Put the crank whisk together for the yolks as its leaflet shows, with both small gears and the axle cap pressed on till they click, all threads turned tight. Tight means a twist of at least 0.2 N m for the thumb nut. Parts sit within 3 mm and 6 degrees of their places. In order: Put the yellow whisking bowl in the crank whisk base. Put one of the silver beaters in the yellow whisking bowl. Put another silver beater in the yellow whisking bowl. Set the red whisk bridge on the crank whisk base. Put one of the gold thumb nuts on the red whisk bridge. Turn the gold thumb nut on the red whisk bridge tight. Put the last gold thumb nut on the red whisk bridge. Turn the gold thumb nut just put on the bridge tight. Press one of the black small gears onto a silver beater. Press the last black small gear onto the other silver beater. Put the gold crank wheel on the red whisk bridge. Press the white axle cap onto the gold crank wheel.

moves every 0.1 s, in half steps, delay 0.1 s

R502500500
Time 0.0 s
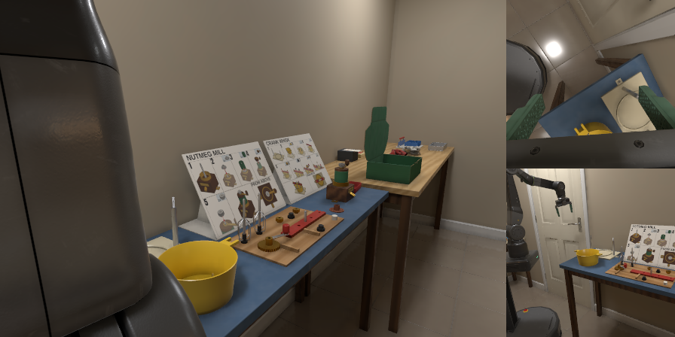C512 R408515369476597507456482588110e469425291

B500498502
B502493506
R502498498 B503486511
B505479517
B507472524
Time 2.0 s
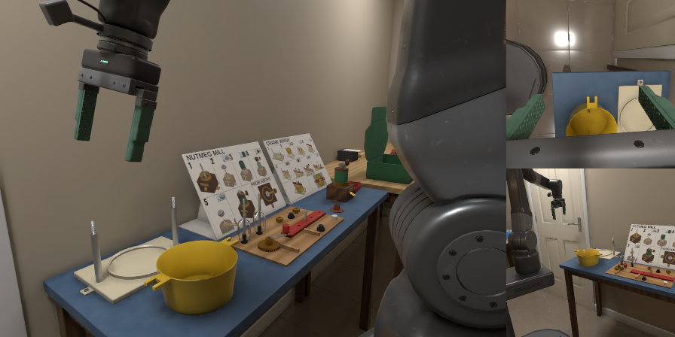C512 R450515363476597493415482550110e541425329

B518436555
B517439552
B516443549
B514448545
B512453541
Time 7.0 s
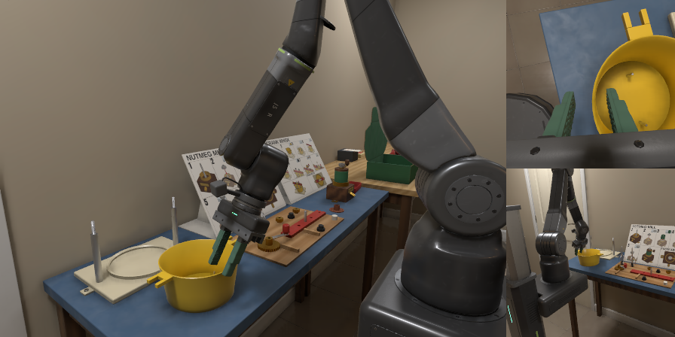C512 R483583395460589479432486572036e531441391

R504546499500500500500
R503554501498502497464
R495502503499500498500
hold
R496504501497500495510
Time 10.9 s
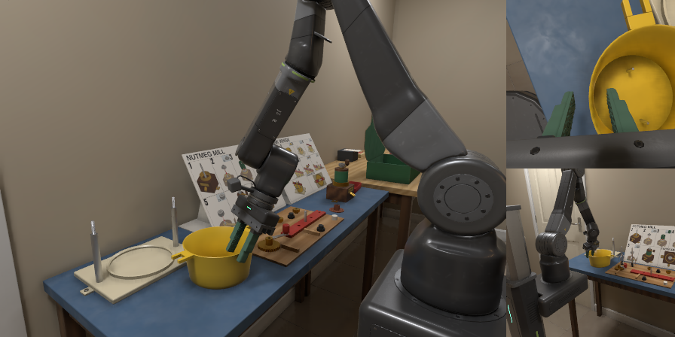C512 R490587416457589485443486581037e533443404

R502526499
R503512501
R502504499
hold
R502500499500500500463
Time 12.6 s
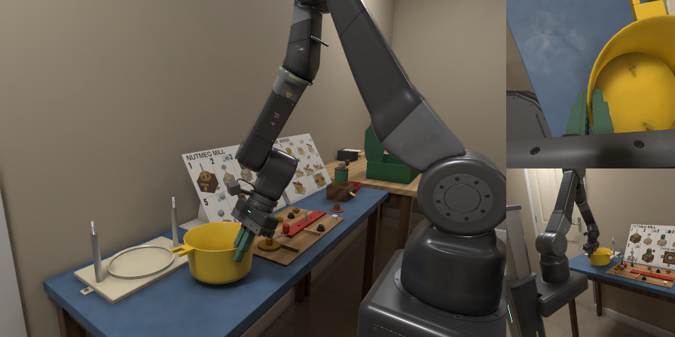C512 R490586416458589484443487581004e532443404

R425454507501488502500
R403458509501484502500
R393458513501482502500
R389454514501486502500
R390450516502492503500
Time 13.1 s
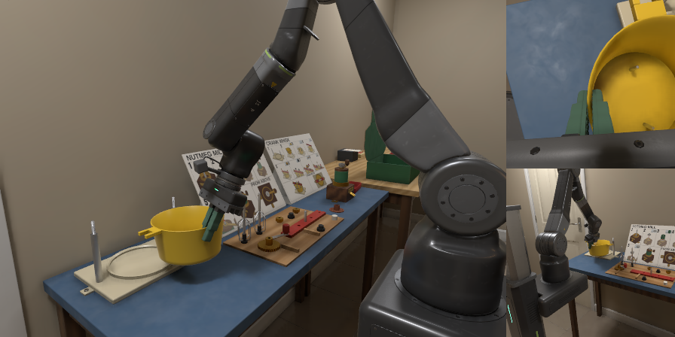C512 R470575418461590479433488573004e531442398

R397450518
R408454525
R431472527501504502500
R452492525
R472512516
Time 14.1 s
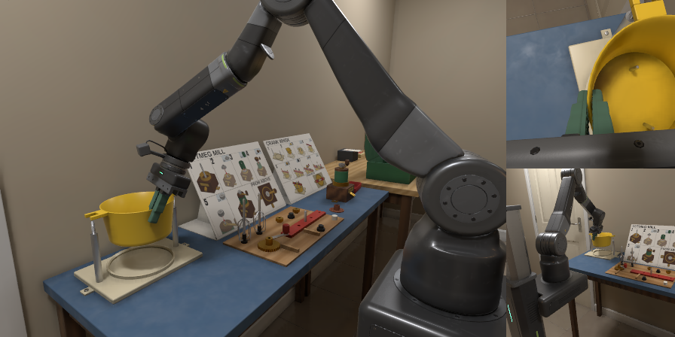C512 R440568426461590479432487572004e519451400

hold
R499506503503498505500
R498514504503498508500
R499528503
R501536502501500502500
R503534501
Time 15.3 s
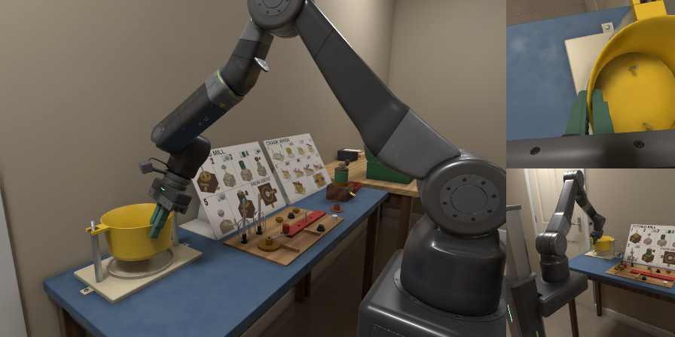C512 R439578427459589479431485571004e515456402

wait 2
R502496499500498500500
R500498500
R500504500
R502508499
R503508501
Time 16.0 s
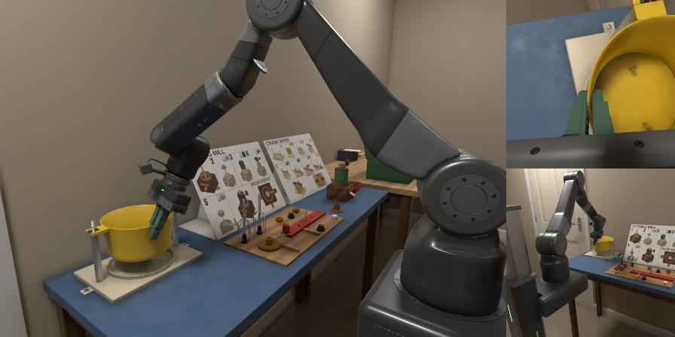C512 R439578427459589479431485571004e514456403

R503508498
R502512499
R503516498
R502496499499500498500
hold
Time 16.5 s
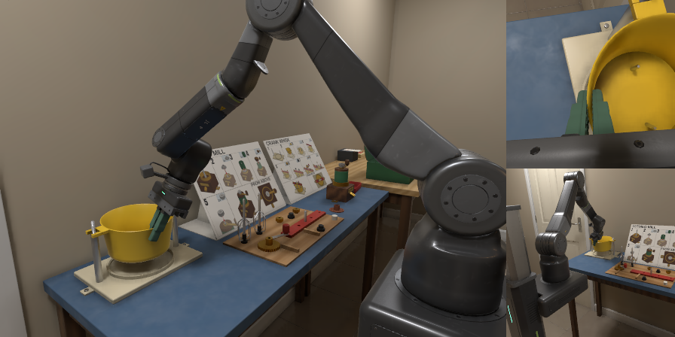C512 R439580427456588481432481571005e514457403

R502494499
hold
hold
hold
R503494498500500500500
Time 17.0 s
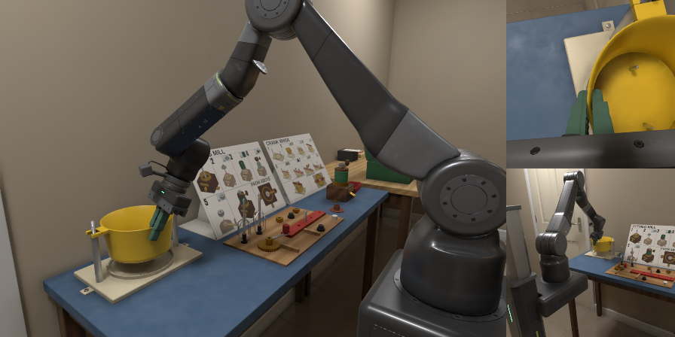C512 R439579427459589480431484571004e514457402

R503490498
R502490499498498501500
hold
hold
hold
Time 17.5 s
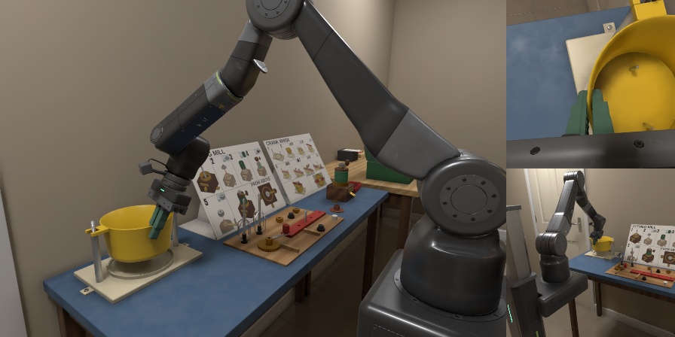C512 R439578427459589478431486571004e514456403

hold
hold
R503496501
R504496502
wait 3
R500498500503502501500
hold
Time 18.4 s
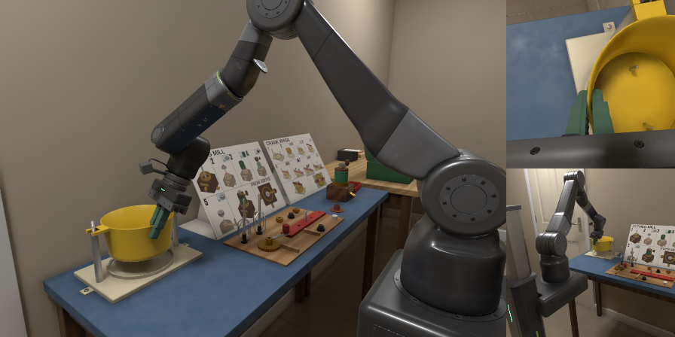C512 R439578427459589478431485571004e514456403

R502498499
R503504501
R503508501
R503508501
R502508499
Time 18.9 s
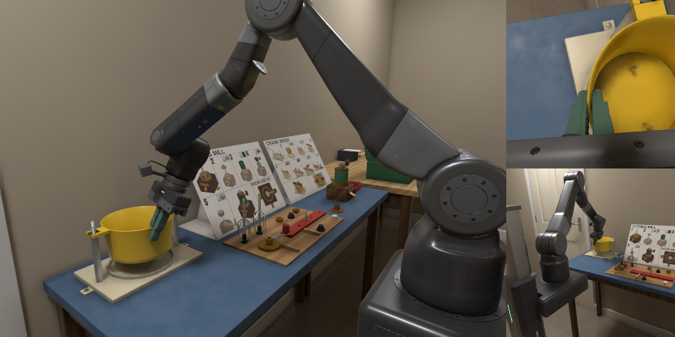C512 R439580427459589479431485571004e514457403

R502508499
R500508500
R501508502
R503510501
R503508501
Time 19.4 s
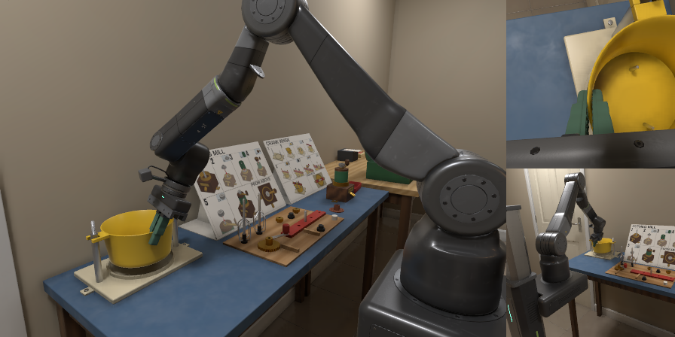C512 R439583427459589479431485571004e512459403

R503508501
R503508501
R502508499
R502508499
R502508499
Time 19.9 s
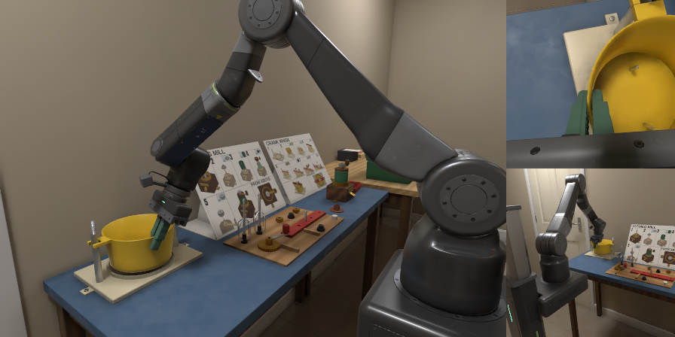C512 R439586427459589479431485571004e511460404

R503510501
R503508501
hold
hold
R500500500500500500522
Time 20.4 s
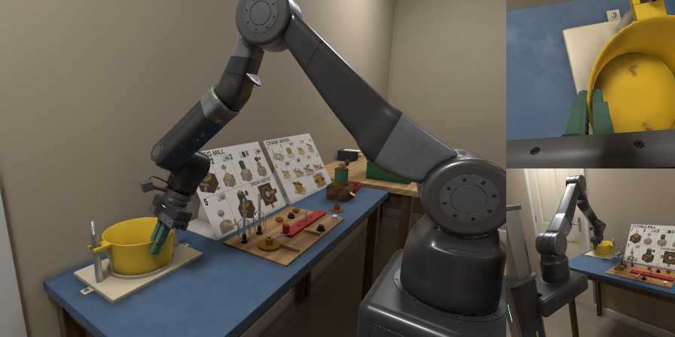C512 R439588427459589480431485571004e510462404

hold
hold
hold
hold
hold
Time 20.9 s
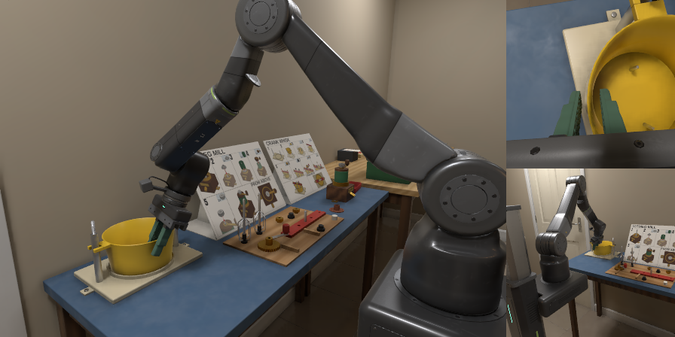C512 R439588427460589479431485571027e509462405

hold
hold
R503482501
R503462501
R504432499500502500500
R507412503499504498504
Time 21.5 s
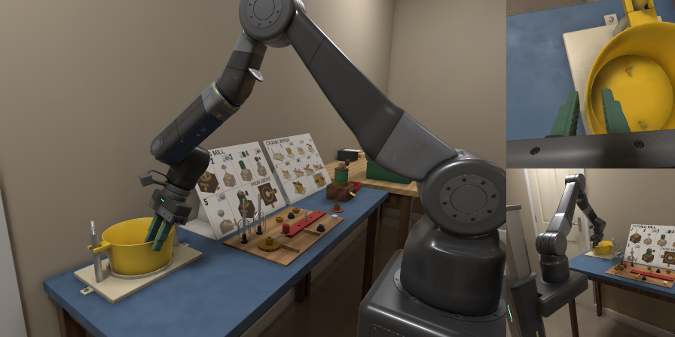C512 R439583427459589480431485571026e511460404

R519408514497508499500
R537422531497514499500
R560444551494524499500
R578464570494534499500
R592482580492544498500
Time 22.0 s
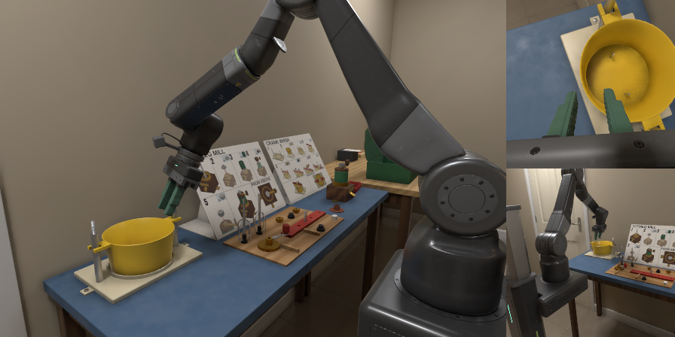C512 R448564435457589483443488581030e525448402

R597490584490548499500
R598496586488550501500
R595498585489552502500
R597498584491550501500
R596496583494546502500
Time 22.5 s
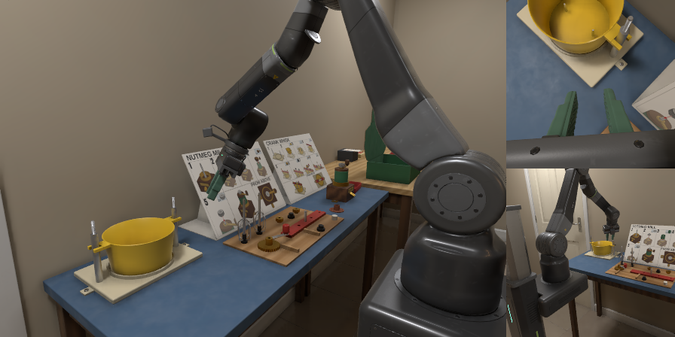C512 R474562458451587495485497599030e539442409

R586498575497538502500
R572502560498528501500
R548510540500518500500
R526516521500510500500
R510512508
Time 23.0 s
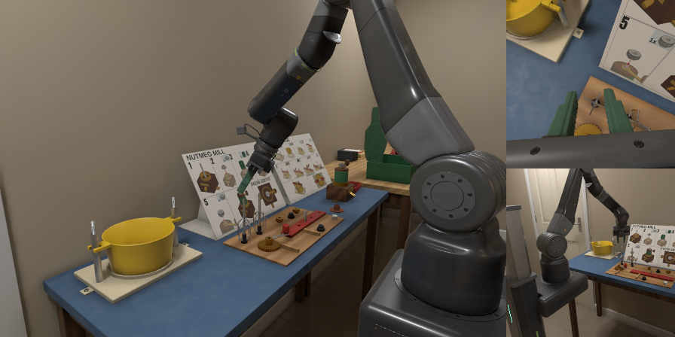C512 R492563474450587506512500599030e549440416

hold
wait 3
R501500497
R499500496
hold
hold
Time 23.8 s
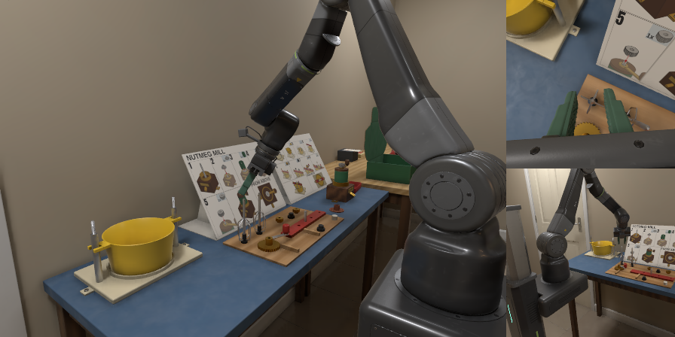C512 R493564475450587506513500599030e548441417

hold
R502508499
R501518497
R501530497
R502536499
R502540499
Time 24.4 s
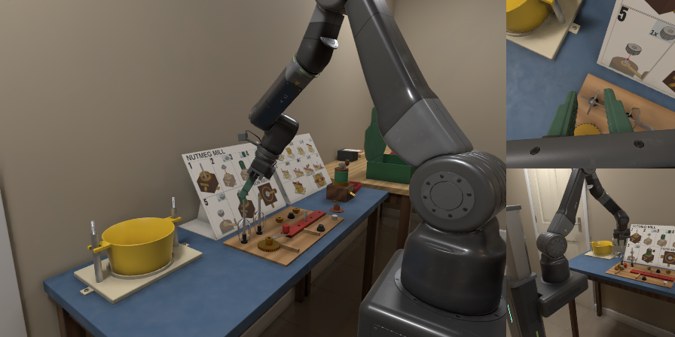C512 R492568475450587506513500599030e547443419

R502538499
R502532499
R503524498
R501512497
R501502497
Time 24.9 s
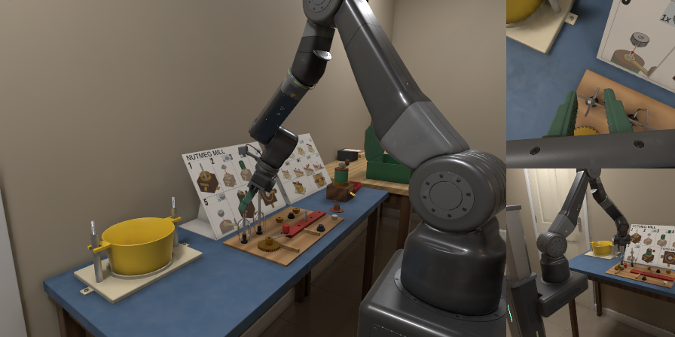C512 R493578475450587506513500599030e543448425

hold
R502498499500500500470
hold
hold
hold
hold
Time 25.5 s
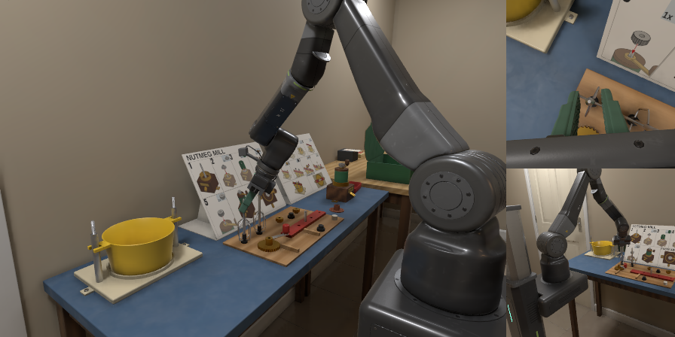C512 R493578475450587506513500599014e543448425

hold
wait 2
R501482497
R501462497
R497434495
R486416490
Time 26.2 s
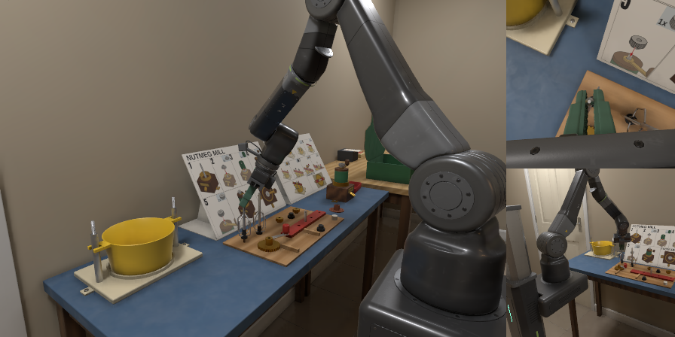C512 R493573475451587506513500599007e544446423

R457410476500496500500
R430418460500492500500
R411434449500492500500
R399450442
R394464441
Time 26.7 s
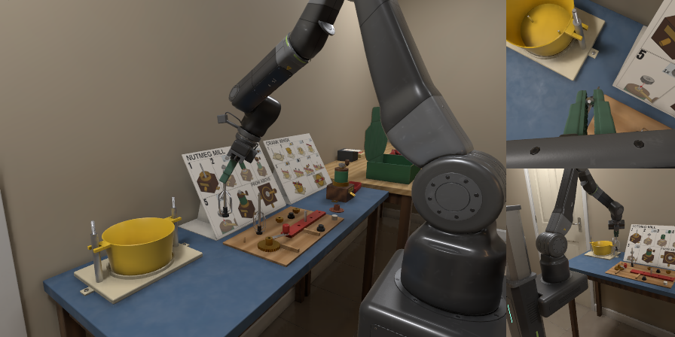C512 R476553466451587504508500600007e547438409

R392474440
R390484439500504500500
R390492439501506502500
R391504438501506502500
R392512440
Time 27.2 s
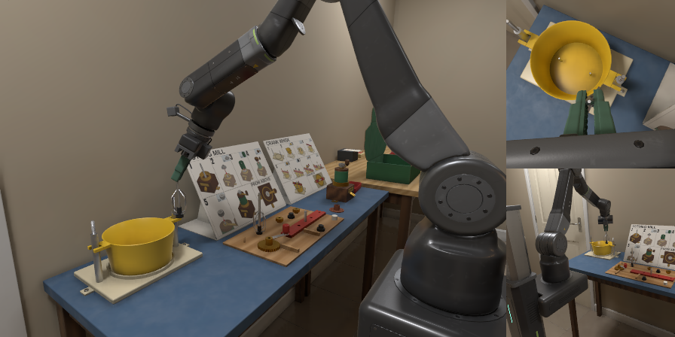C512 R446548450451587506511500599007e535441400

R393528441
R402544443
R420560452
R441568465
R469560482
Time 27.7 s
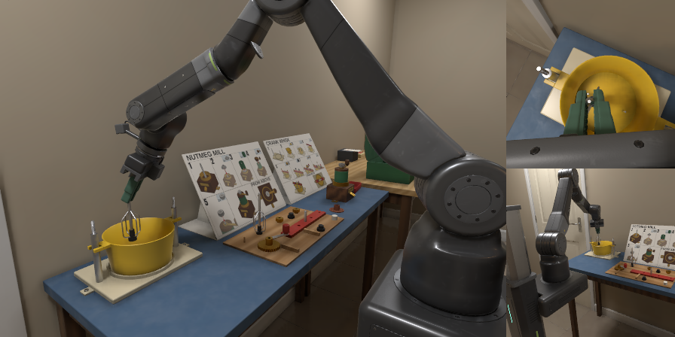C512 R421560436451587506512499599007e516452395

R488542493
R502520499
hold
R506498501500502500500
R503498501
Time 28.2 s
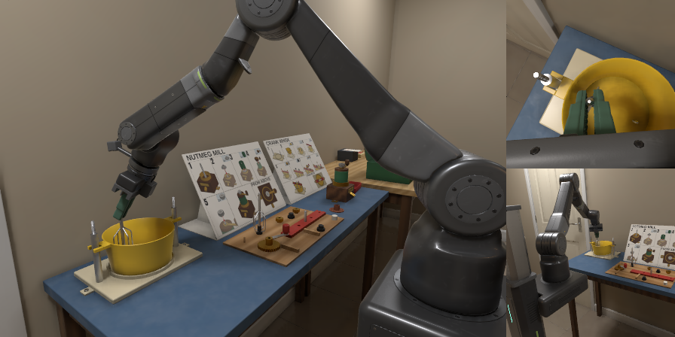C512 R418568434451587506512500599007e510458395

hold
hold
R503500501498500501500
R503504501
R503508501
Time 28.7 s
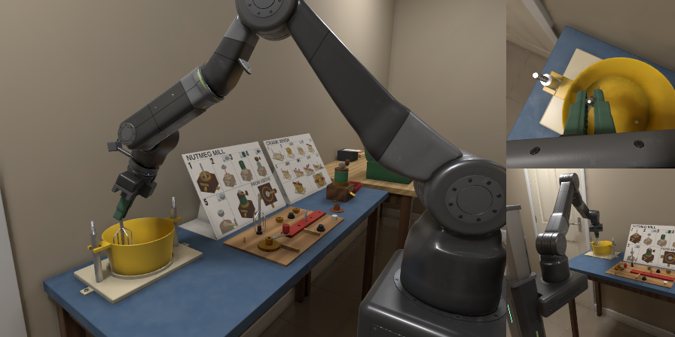C512 R418568434451587506513500599007e510458395

R503510501
R504510499
R503508501
R502508499
R502508499
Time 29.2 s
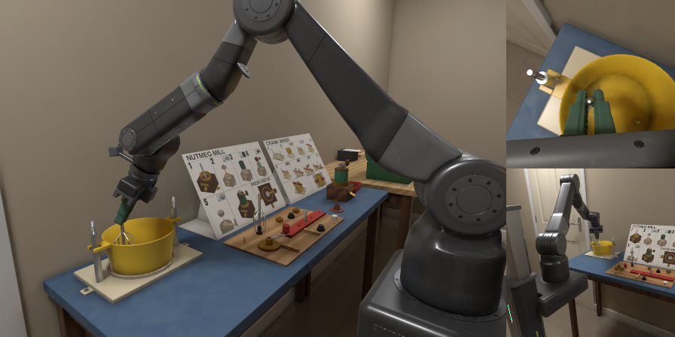C512 R418571434451587506513500599007e508460395

R502508499
R502510499
R503510501
R503510501
R503510501
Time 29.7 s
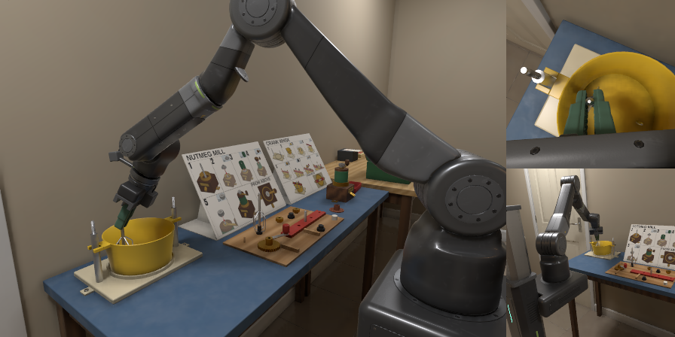C512 R418574434451587506513500599007e507461396

R502506499
R502502499
hold
hold
R503500501498500501519
hold
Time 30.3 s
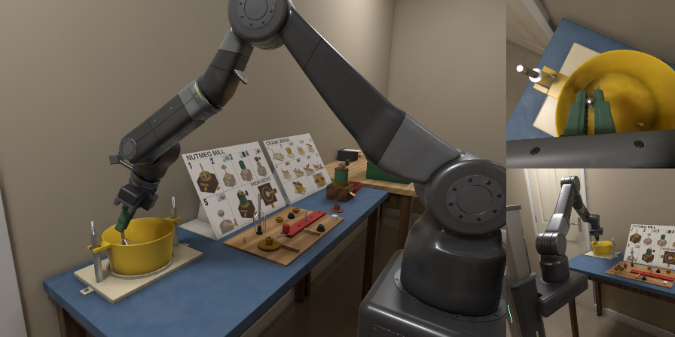C512 R418576434451587506513500599007e506462396

hold
R502500499
hold
hold
hold
hold
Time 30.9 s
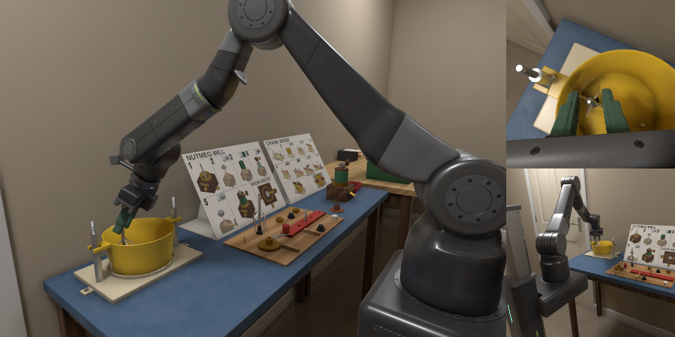C512 R418576434450587506513501599026e506462396

hold
hold
R504496502
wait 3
R503480501
R503460501
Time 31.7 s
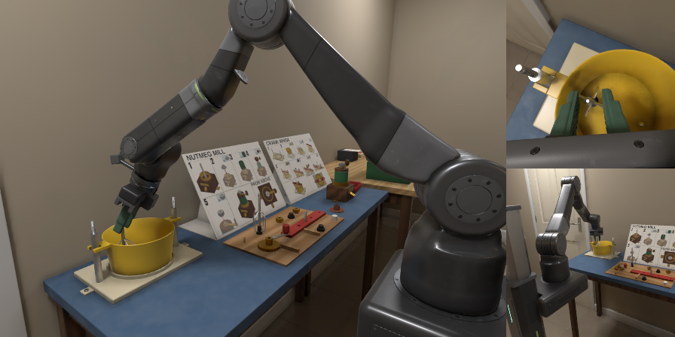C512 R418576434450587506513501599026e507462396

R503442501
R506436501
R516446509
R533466521500502500504
R563484540
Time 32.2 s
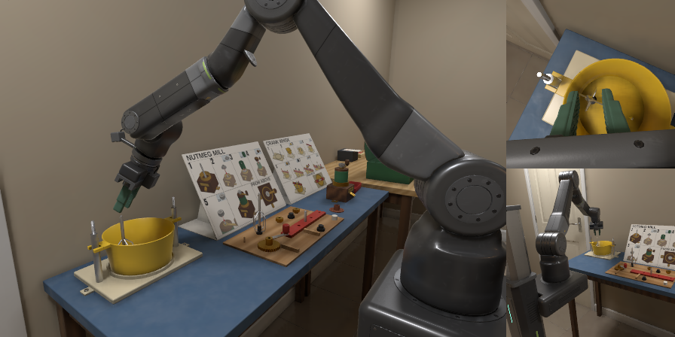C512 R420562436450587506513501599026e513455395

R588492557500504500500
R606496569
R613500572500500500500
R614500573500494500500
R613500572502492499500
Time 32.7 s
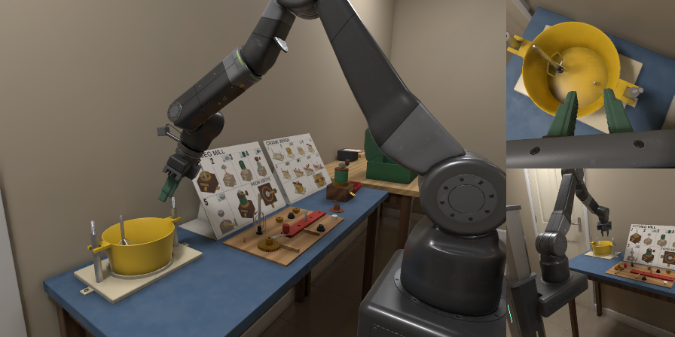C512 R445561452450586507514501599030e525447402

R614498570502490499500
R614498570500488500500
R614500573500490500500
R614500573499494498500
R613498572
